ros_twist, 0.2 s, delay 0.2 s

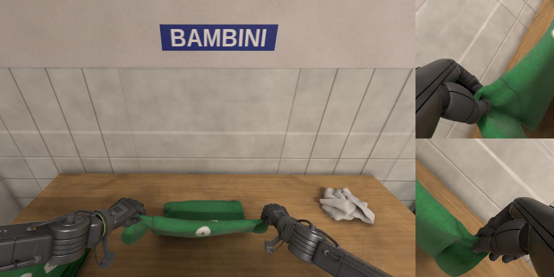R 586 -192 939, 40 9 -91, 90 14 41, 0, tips 14 37 105, 19 46 107, 3 39 106, -11 38 102, -23 40 92. L 520 196 1025, 40 -8 -91, -76 52 -38, 0, tips 11 -44 100, 15 -50 106, 3 -46 104, -11 -42 102, -23 -44 92. Base. Head 0 30. Camera 144 0 1511, 87 0 -50, 0 -100 0

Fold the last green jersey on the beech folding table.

right_twist: {linear: {x: -0.071, y: -0.001, z: -0.061}, angular: {x: 0.00, y: 0.12, z: 0.00}}
right_gripper: {position: 0.000}
right_thumb: {thumb_x: 0.000, thumb_y: 0.000, thumb_z: 0.000}
right_index: {index_x: 0.000, index_y: 0.000, index_z: 0.000}
right_middle: {middle_x: 0.000, middle_y: 0.000, middle_z: 0.000}
right_ring: {ring_x: 0.000, ring_y: 0.000, ring_z: 0.000}
right_little: {little_x: 0.000, little_y: 0.000, little_z: 0.000}
left_twist: {linear: {x: -0.097, y: 0.002, z: -0.082}, angular: {x: -0.04, y: 0.11, z: 0.03}}
left_gripper: {position: 0.000}
left_thumb: {thumb_x: 0.000, thumb_y: 0.000, thumb_z: 0.000}
left_index: {index_x: 0.000, index_y: 0.000, index_z: 0.000}
left_middle: {middle_x: 0.000, middle_y: 0.000, middle_z: 0.000}
left_ring: {ring_x: 0.000, ring_y: 0.000, ring_z: 0.000}
left_little: {little_x: 0.000, little_y: 0.000, little_z: 0.000}
cmd_vel: {linear: {x: 0.000, y: 0.000}, angular: {z: 0.00}}
head: {pan: 0.00, tilt: 0.00}
